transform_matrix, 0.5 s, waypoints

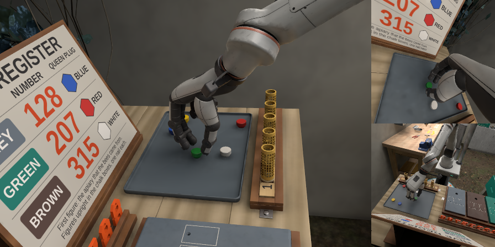R 686 -128 42, 2 -1 -100, 90 -44 3, 27, tips 21 42 177, 34 91 178, 9 90 178, -14 57 94, -30 55 84. Camera 479 542 498, 28 -82 -50, -96 -27 -9
matrix: 0.438 0.898 0.025 0.686 0.899 -0.438 -0.010 -0.128 0.002 0.026 -1.000 0.042; gripper: 0.027; thumb: 0.021 0.042 0.177; index: 0.034 0.091 0.178; middle: 0.009 0.090 0.178; ring: -0.014 0.057 0.094; little: -0.030 0.055 0.084

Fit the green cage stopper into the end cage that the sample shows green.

matrix: 0.439 0.898 0.024 0.686 0.898 -0.439 -0.018 -0.127 -0.006 0.029 -1.000 0.026; gripper: 0.025; thumb: 0.021 0.044 0.177; index: 0.034 0.090 0.178; middle: 0.009 0.089 0.178; ring: -0.014 0.058 0.093; little: -0.029 0.055 0.084
